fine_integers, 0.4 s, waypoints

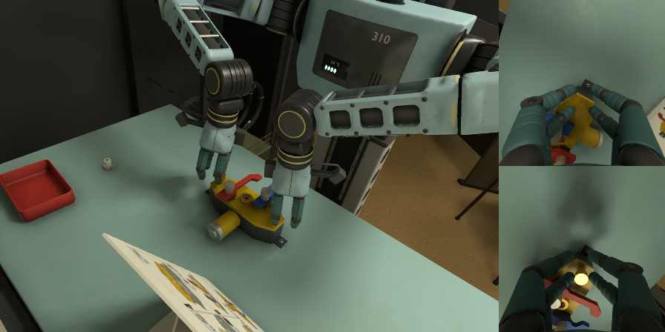R 405 -135 76, 4 -7 -100, -87 -50 0, 19, tips 19 -19 131, 19 16 130, -19 18 131, -19 -19 131. L 390 54 75, -4 8 -100, 87 50 0, 19, tips 19 19 131, 19 -16 130, -19 -18 131, -19 19 131. Base. Camera 796 229 524, -65 -45 -62, -64 76 12
40548,-13474,7583,26816,-15529,1105,1888,1857,-1875,13056,1857,1633,12968,-1857,1795,13075,-1857,-1909,13101,38993,5406,7472,-15379,-26504,-653,1885,1857,1887,13062,1857,-1619,12957,-1857,-1848,13085,-1857,1855,13089,0,0,0

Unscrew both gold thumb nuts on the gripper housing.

38950,-13541,7544,16678,-25834,681,2819,1857,-2152,13139,1857,2245,13063,-1857,2095,13103,-1857,-2189,13090,40599,5488,7509,-26011,-16774,-1123,2794,1857,2147,13105,1857,-2219,13057,-1857,-2172,13084,-1857,2132,13094,-4,-3,-1
